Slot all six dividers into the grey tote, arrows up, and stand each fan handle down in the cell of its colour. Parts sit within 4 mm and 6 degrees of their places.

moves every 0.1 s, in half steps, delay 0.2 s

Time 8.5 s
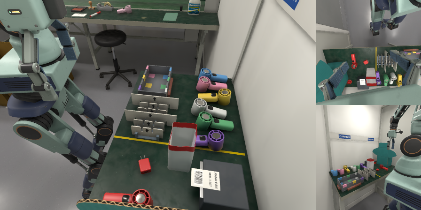C545 R447563331500600500496500600138e388460388

hold
B500498499
B499494496
B498489492
B497483488
B496478484
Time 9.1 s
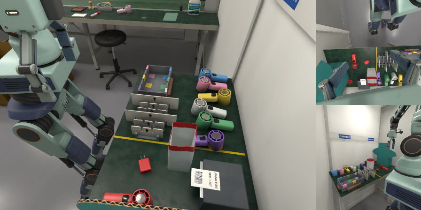C545 R446563328500600500497500600138e388460385

B495473481
B495470479
B494467477
B494465475
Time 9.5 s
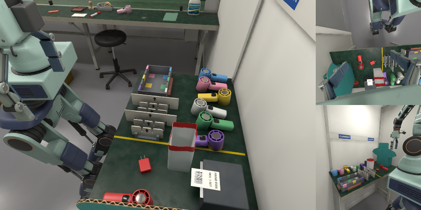C545 R441563314500600500503500600138e386460374

B494465475
B494465475
B493465475
B494467477
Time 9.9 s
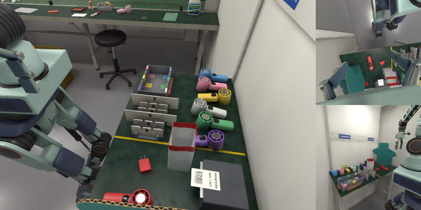C545 R433563295500600500510500599138e382460359

B495469479
B495473481
B496478484
B497482487
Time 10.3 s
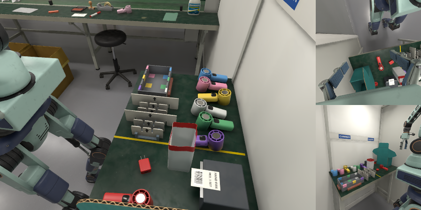C545 R424563279500600500517500599138e378460346

B498487491
B499493495
hold
hold
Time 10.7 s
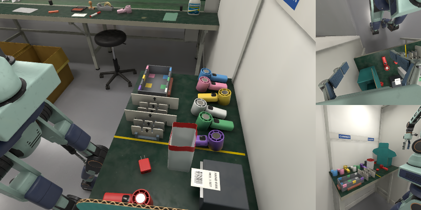C545 R420563272500600500520500598138e376460341

hold
hold
R508506508500500500460
R519514521500500500460
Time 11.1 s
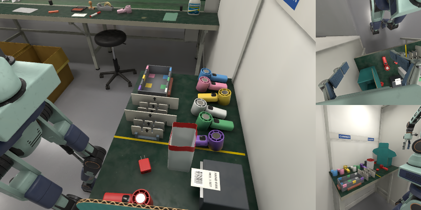C545 R420563272500600500520500598138e376460341

R538524540500500500460
R552534554500500500460
R561542563500500500460
R565544567500500500460
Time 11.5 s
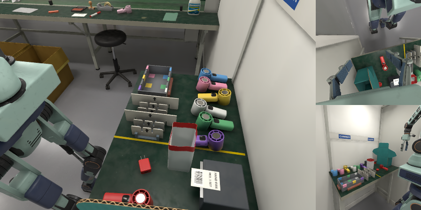C545 R427568280500600500520500598105e377460341

R567544571500498498460
R567544571500498498460
R565544571502500498460
R567546571502500498469
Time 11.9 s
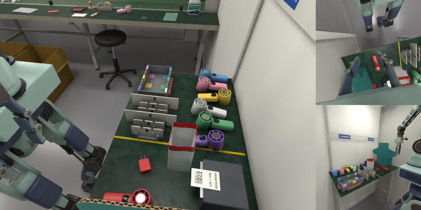C545 R442577295499600499519501598047e384459341

R565544569
R567544569
R567544569
R567544569
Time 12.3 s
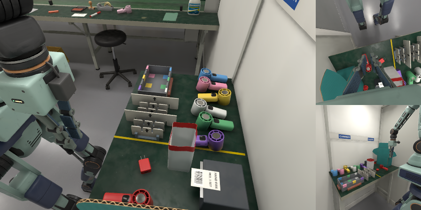C545 R454586308499600500519501598016e394459342

R567544571
R569544571
R567544569
R567542569502498498500
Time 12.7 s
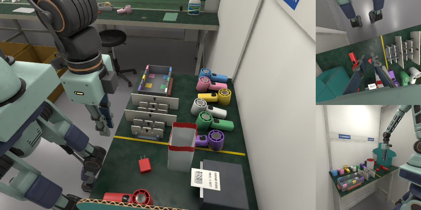C545 R470597325499600500519501598016e414463347

R567542569
R565544567e566536539
R555548557e560536537
R542550542e553534524
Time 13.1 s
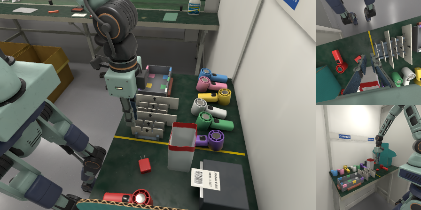C545 R485607339499600500518500598016e429470354

R523542523e537526512
R510532508e524518503
R502516502e510508498
Re502502496
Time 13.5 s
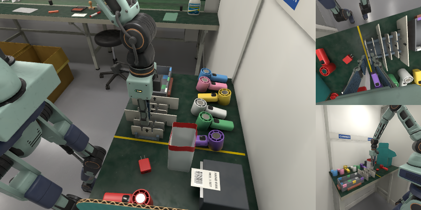C545 R491616345499600500518500598016e438476358

R500500498500500500500
hold
R500502500
R500514500
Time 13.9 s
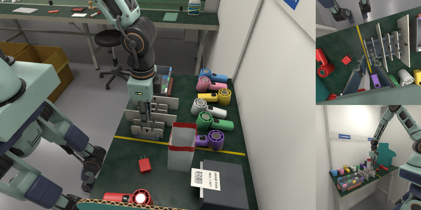C545 R491617345500600500518500598016e438477358

R500528498
R500542498
R500548498
R500544500
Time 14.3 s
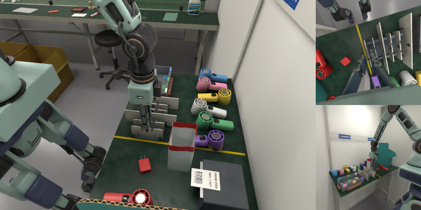C545 R491623345499600500518500598016e442480358

R500534500500500500484
R500516500
hold
hold
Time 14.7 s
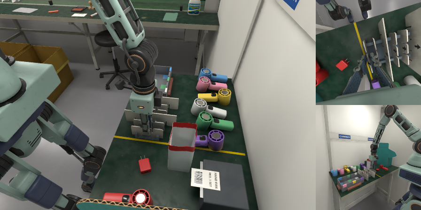C545 R491630345499600500518500598007e447484357

hold
hold
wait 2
R500486500
R500470500
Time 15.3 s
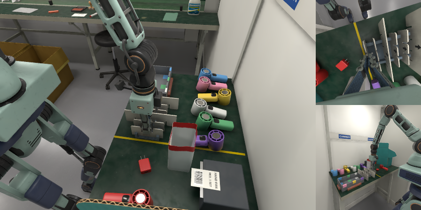C545 R491630345499600500518500598002e447484357

R500446500
R500430502
R500426510
R501438524498500500500
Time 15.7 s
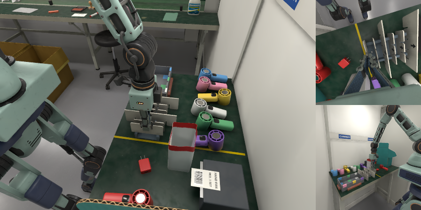C545 R491621345500600500518500598002e440478358

R506460552
R510482579
R512496597500500498500
R511500605500500496500
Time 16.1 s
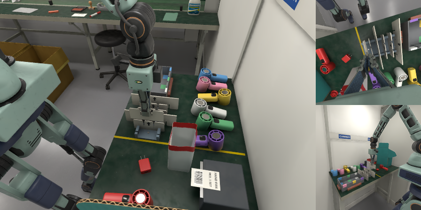C545 R491610353500600499518501598002e433474363

R511500609
R513500609500500496500
R513500609e495516554
R513500609e495520554
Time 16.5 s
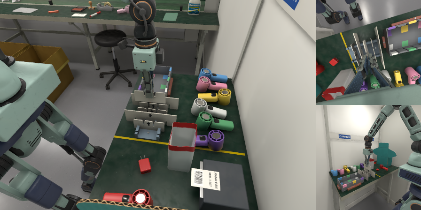C545 R494609373502600499518501598002e432475370

R513500609502500496500e496522552
R513500609
R513498609500500496500
R511500607
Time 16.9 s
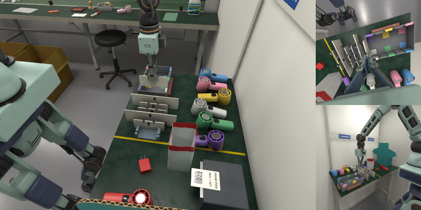C545 R497610399504600499518501598002e431481385

R511500607500500496500
R513502603502500496500
R510510585
R507520560502500498500
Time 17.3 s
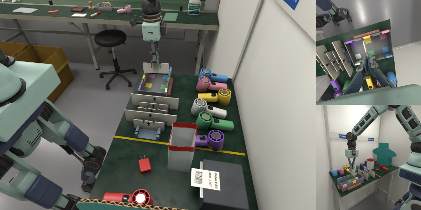C545 R500609423506600498518501598002e431488396

R504526534
R501526514
R500516504
hold
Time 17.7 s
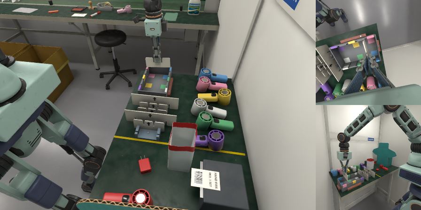C545 R502613434507600498519501598002e432493400

hold
hold
R502508500
R502514500
R498518502
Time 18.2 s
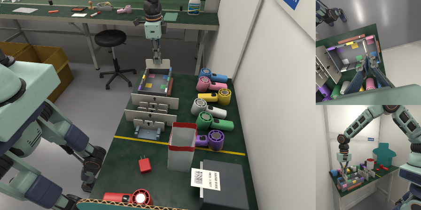C545 R502615434507600499518500598002e433495401

R496516502500500502500
R496518502
R502520500502500504500
R504528498502500510500
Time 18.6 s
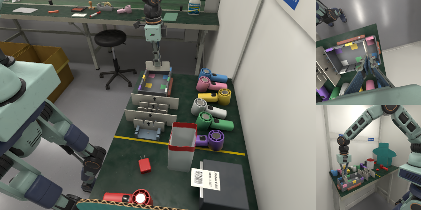C545 R501619434506600499518500598002e434497402

R506536498501500514500
R506540500502500508500
R502536500502500502500
R500526500
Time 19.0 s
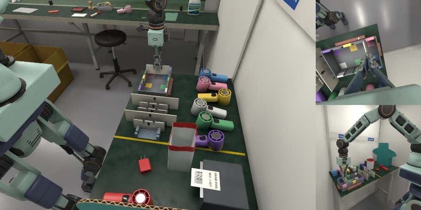C545 R502626434499600499518501598002e440503402

R500516498
R502508500
R500502500500500500510
hold
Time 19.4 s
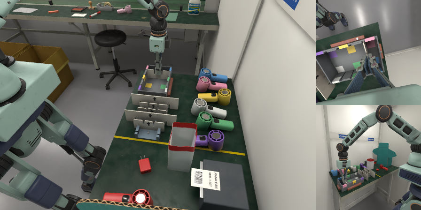C545 R502631434499600500518500598002e441505402

hold
hold
hold
hold
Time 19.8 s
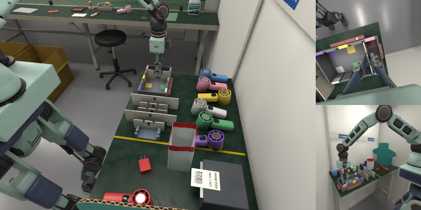C545 R502631434499600500518500598016e442505402

R500486500
R500470498
R500448492
R499438482
R494450460
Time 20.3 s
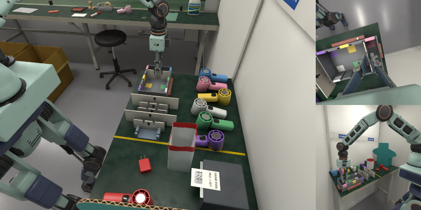C545 R502628434499600500518500598016e441503402

R491472436
R490490413e492460466
R489498399
R487500395
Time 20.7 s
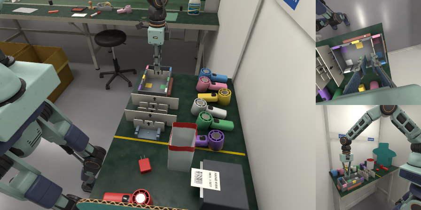C545 R501617423499600500518500598016e437492394

R489500391
R489502393
R487502391498500500500
R487500393
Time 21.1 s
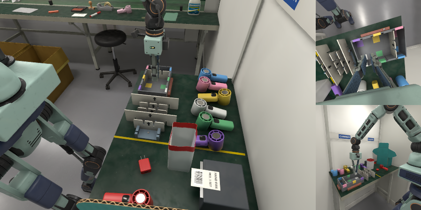C545 R498617401499600501519500598016e437484383

R489500393
R489502393
R489502393
R487500399
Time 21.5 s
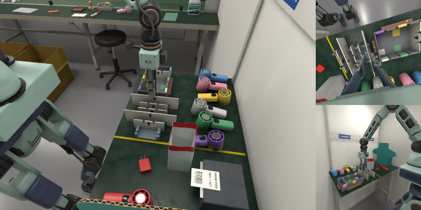C545 R496617380500600500519500598016e438481374

R488500409
R491502432
R496500458
R499500482
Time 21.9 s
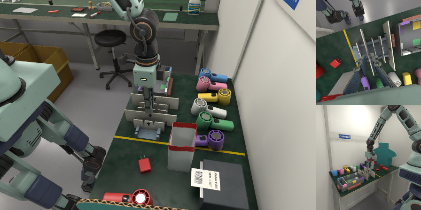C545 R492618356499600500519500598016e439477361

R500500494
hold
hold
R500514502
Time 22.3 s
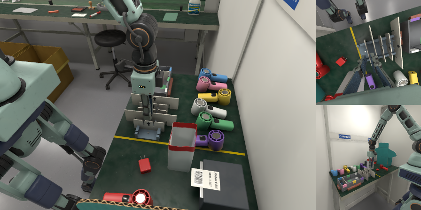C545 R492618353499600500519500598016e439477360

R500528502
R500542500
R500546500
R500542500
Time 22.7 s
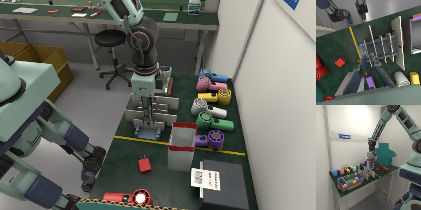C545 R492622353499600500519500598016e443480361

R500532500500500498484
R500516500
R500502500
hold
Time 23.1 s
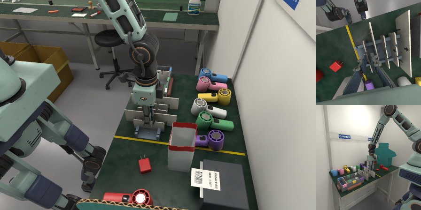C545 R492630353500600500519500598016e447484361

hold
hold
hold
hold
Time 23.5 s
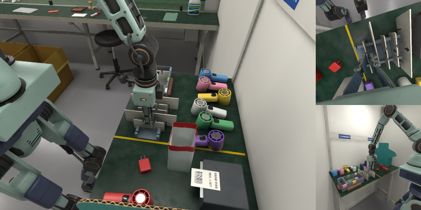C545 R492630353500600500519500598003e447484361

hold
R500488500
R500472500
R500450500e466474508
